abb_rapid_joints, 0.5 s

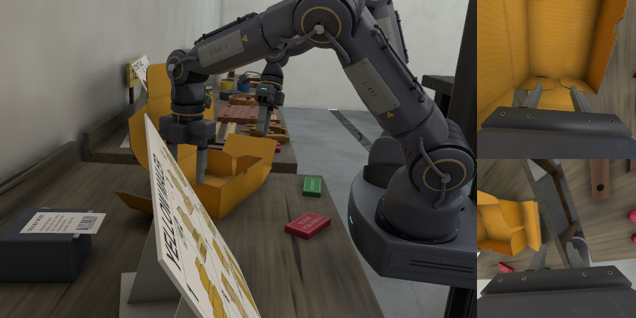R joints 14 16 8 107 -2 53 4, 429 -219 109, 8 35 -93, -16 -92 -36, 40. L joints 4 40 20 82 -36 69 -76, 538 171 88, 1 1 -100, -97 24 -1, 56. Torso joints 415. Base. Camera 284 1014 394, 16 -94 -29, -98 -18 5
T_ROB_R: MoveAbsJ [14.2,15.8,8.3,107.2,-1.7,52.7,3.8], vmax, fine, tool0;
T_ROB_R: g_MoveTo 40.0;
T_ROB_L: MoveAbsJ [3.9,40.1,20.0,81.6,-35.7,68.5,-76.2], vmax, fine, tool0;
T_ROB_L: g_MoveTo 56.2;
Set_torso [415.4];
Set_base [0.0,0.0,0.0];

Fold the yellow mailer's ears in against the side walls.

T_ROB_R: MoveAbsJ [15.0,19.8,7.2,110.5,-0.4,44.8,5.1], vmax, fine, tool0;
T_ROB_L: MoveAbsJ [4.1,40.4,19.9,81.8,-35.6,68.3,-76.2], vmax, fine, tool0;
T_ROB_L: g_MoveTo 56.3;
